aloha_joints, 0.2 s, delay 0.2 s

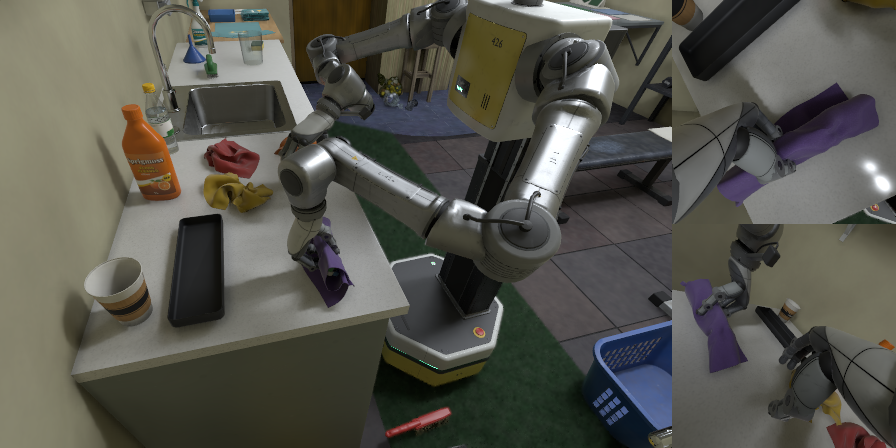R joints 61 41 -76 126 20 -72 76, 578 16 1023, 18 11 -98, 86 47 21, 60, tips 12 13 134, 25 89 136, 6 89 135, -12 89 131. L joints 49 49 -48 103 71 -100 54, 580 249 953, -64 1 -77, -77 0 64, 3, tips 16 -35 135, 26 -57 136, 6 -53 135, -12 -54 132. Torso joints 793. Base. Camera 727 755 1505, -23 -72 -66, -96 28 3
[0.851, 0.860, -0.830, 1.795, 1.234, -1.742, 0.947, 0.03, 0.016, -0.035, 0.135, 0.026, -0.057, 0.136, 0.006, -0.053, 0.135, -0.012, -0.054, 0.132, 1.068, 0.718, -1.334, 2.198, 0.346, -1.253, 1.325, 0.58, 0.012, 0.013, 0.134, 0.025, 0.089, 0.136, 0.006, 0.089, 0.135, -0.012, 0.089, 0.131, 0.793, 0.000, 0.000, 0.000]

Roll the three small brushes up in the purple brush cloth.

[1.004, 0.829, -0.983, 1.591, 1.454, -1.790, 0.872, 0.00, 0.018, -0.050, 0.130, 0.023, -0.048, 0.133, 0.006, -0.051, 0.134, -0.012, -0.050, 0.130, 1.068, 0.718, -1.334, 2.199, 0.346, -1.253, 1.325, 0.57, 0.013, 0.013, 0.134, 0.025, 0.089, 0.136, 0.006, 0.089, 0.135, -0.012, 0.088, 0.131, 0.793, 0.000, 0.000, 0.000]
